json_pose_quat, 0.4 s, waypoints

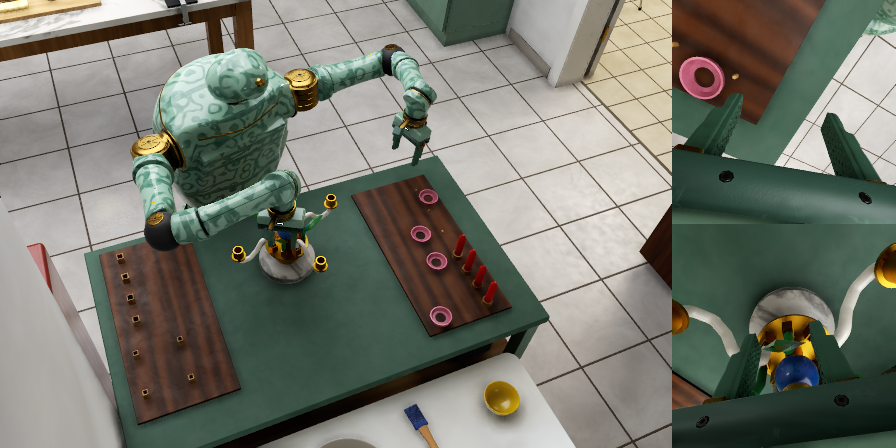R 516 -104 173, 0 -2 -100, -70 -72 1, 46. L 428 404 124, 0 -9 -100, -100 -1 0, 74. Base. Camera 1358 -664 1509, -47 41 -78, 62 79 4
{"right": {"position": [0.516, -0.104, 0.173], "rotation": [0.007, 0.926, -0.377, 0.004], "gripper": 0.046}, "left": {"position": [0.428, 0.404, 0.124], "rotation": [0.033, 0.710, -0.703, 0.032], "gripper": 0.074}, "base": [0.000, 0.000, 0.000]}

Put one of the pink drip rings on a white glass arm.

{"right": {"position": [0.521, -0.110, 0.195], "rotation": [0.008, 0.928, -0.372, 0.005], "gripper": 0.070}, "left": {"position": [0.474, 0.412, 0.125], "rotation": [0.068, 0.851, -0.508, 0.113]}, "base": [0.000, 0.000, 0.001]}
